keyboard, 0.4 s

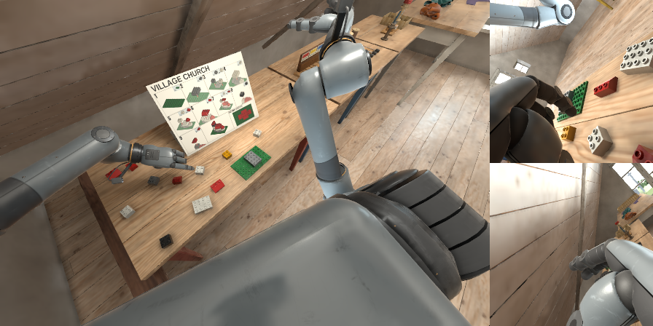R 166 143 520, -53 6 85, 84 -14 53, 96, tips 17 -13 122, 29 106 123, 6 107 125, -18 107 121. L -238 522 321, 32 88 35, -95 28 15, 49, tips 16 -1 124, 28 -91 125, 6 -44 75, -13 -40 67. Camera 603, 0 84 54, 100 0 0

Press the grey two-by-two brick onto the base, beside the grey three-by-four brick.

L> a96 f7 s22 i7 q8 j5 x1
